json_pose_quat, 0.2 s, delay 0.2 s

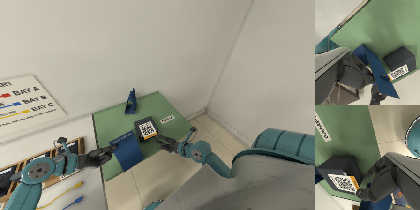R 367 -204 80, 88 47 0, 0 0 -100, 20, tips 15 22 124, 15 71 125, 7 44 74. L 410 2 133, 1 -100 0, 11 0 99, 0, tips 16 -41 124, 17 -51 125, 6 -45 62. Base. Camera 129 -45 593, 62 -40 -68, -54 -84 0
{"right": {"position": [0.367, -0.204, 0.080], "rotation": [0.605, -0.606, 0.365, -0.365], "gripper": 0.020, "thumb": [0.015, 0.022, 0.124], "index": [0.015, 0.071, 0.125], "middle": [0.007, 0.044, 0.074]}, "left": {"position": [0.410, 0.002, 0.133], "rotation": [0.706, 0.706, 0.046, -0.036], "gripper": 0.000, "thumb": [0.016, -0.041, 0.124], "index": [0.017, -0.051, 0.125], "middle": [0.006, -0.045, 0.062]}, "base": [0.000, 0.000, 0.000]}

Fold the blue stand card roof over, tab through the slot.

{"right": {"position": [0.370, -0.202, 0.075], "rotation": [0.605, -0.607, 0.365, -0.364], "thumb": [0.016, 0.022, 0.124]}, "left": {"position": [0.410, 0.002, 0.132], "thumb": [0.023, -0.069, 0.110], "index": [0.022, -0.026, 0.112]}}
